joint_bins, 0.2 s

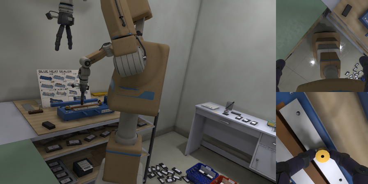R joints 91 51 -126 87 -55 2 -156, 378 -427 94, 0 0 -100, 22 -97 0, 21, tips 0 -18 146, 0 19 147. L joints 159 -8 -129 80 -50 74 -88, 341 59 524, 0 0 -100, 0 -100 0, 126, tips 0 75 146, 0 -74 147. Torso joints 653. Base. Camera -15 945 600, -1 -97 -25, -99 -3 15

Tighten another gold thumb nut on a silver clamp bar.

123 130 138 126 122 126 173 13 128 128 128 128 121 127 128 128 128 128 128 128 128 255 128 128 128 128 128 128 128 128 128 128
